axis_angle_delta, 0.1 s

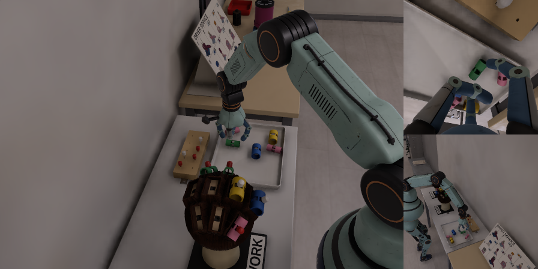R 381 -448 10, 0 -1 -100, -4 -100 1, 58, tips 0 28 101, 36 20 146, -36 21 146. Base. Camera 223 491 867, 21 -73 -65, -97 -23 -5

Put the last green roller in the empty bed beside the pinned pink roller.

position: -0.1 0.0 -1.0; rotation: 0.75 0.02 -0.66 0.6; gripper: 5.8; thumb: 0.0 0.0 0.0; index: 0.0 0.0 0.0; middle: 0.0 0.0 0.0
base: 0.0 0.0 0.0
